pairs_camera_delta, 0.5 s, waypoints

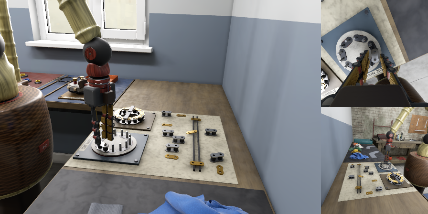R -193 97 804, -3 93 36, -54 29 -79, 32. Base. Camera 1261, 4 -93 -37

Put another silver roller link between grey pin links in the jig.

position x=+192 y=-6 z=+26 rotation rx=+0.9 ry=-20.0 rz=-7.8 grip=+3 | base forward=+0 left=+0 turn_left=+0.0
